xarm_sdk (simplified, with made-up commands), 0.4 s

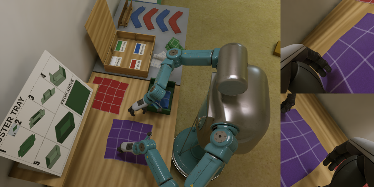R 512 78 102, 1 0 -100, 92 39 1, 48, tips 15 15 124, 21 78 125, 4 78 125. L 515 301 53, 2 0 -100, -100 -7 -2, 48, tips 15 -15 124, 21 -78 125, 4 -78 125. Base. Camera 358 618 1256, 13 -50 -85, -97 -25 0
right.set_servo_cartesian([512.1, 77.7, 102.4, 179.5, 0.1, 112.9])
right.set_gripper_position(421)
right.move_thumb(14.8, 15.4, 124.4)
right.move_index(21.1, 78.0, 125.4)
right.move_middle(3.7, 77.9, 125.3)
left.set_servo_cartesian([515.0, 301.3, 52.5, -178.9, 0.0, -86.0])
left.set_gripper_position(421)
left.move_thumb(15.0, -15.2, 124.4)
left.move_index(21.0, -77.7, 125.1)
left.move_middle(3.9, -77.9, 125.3)
base.move(0.0, 0.0, 0.0)

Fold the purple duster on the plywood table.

right.set_servo_cartesian([538.4, 119.3, 60.6, 179.1, 0.2, 98.5])
right.set_gripper_position(425)
right.move_thumb(14.9, 15.2, 124.4)
right.move_index(21.0, 78.6, 125.3)
right.move_middle(3.7, 78.0, 125.2)
left.set_servo_cartesian([525.1, 317.6, 40.7, -178.9, -0.1, -84.9])
left.set_gripper_position(423)
left.move_thumb(14.7, -15.1, 124.4)
left.move_middle(3.9, -78.2, 125.3)
base.move(-0.2, 0.0, 0.0)
